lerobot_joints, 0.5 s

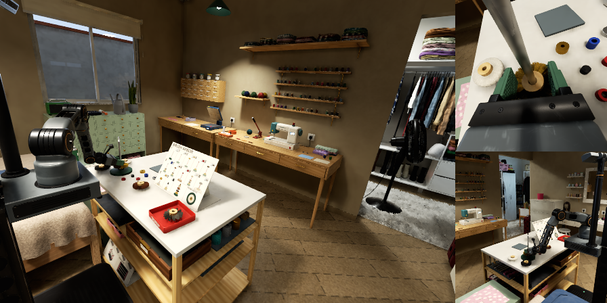R joints -62 70 88 -104 62 -22, 454 393 860, 93 -8 -35, -9 -100 0, 56. Torso joints 590. Base. Camera -70 -1037 1428, 72 62 -31, 67 -74 8
{"j1.pos": -61.8, "j2.pos": 70.3, "j3.pos": 88.1, "j4.pos": -103.8, "j5.pos": 62.4, "j6.pos": -22.3, "grip.pos": 60, "t1.pos": 589.8, "forward.pos": 0.0, "left.pos": 0.0, "turn_left.pos": 0.0}

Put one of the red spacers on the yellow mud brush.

{"j1.pos": -67.4, "j2.pos": 58.3, "j3.pos": 104.9, "j4.pos": -100.5, "j5.pos": 64.2, "j6.pos": -17.5, "grip.pos": 52, "t1.pos": 589.7, "forward.pos": 0.0, "left.pos": 0.0, "turn_left.pos": 0.0}
